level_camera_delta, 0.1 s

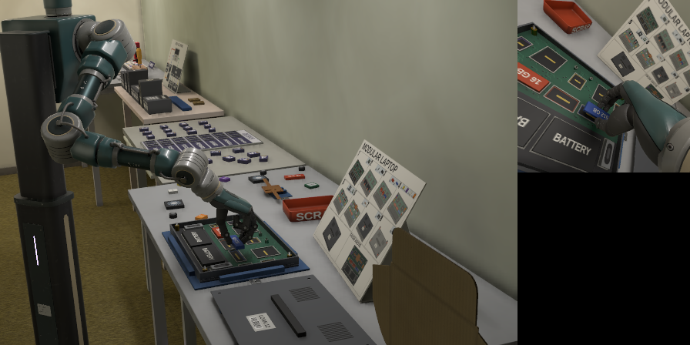R -82 641 1646, 0 100 0, 95 0 31, 18, tips 15 29 124, 23 62 126, 6 62 125, -10 42 58, -22 41 52. Base. Camera 704, -1 28 96, 100 4 0

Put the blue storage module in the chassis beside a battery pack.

R499505500500500500485t501507499i499496499m500497499r500500501l500500500 B500500500
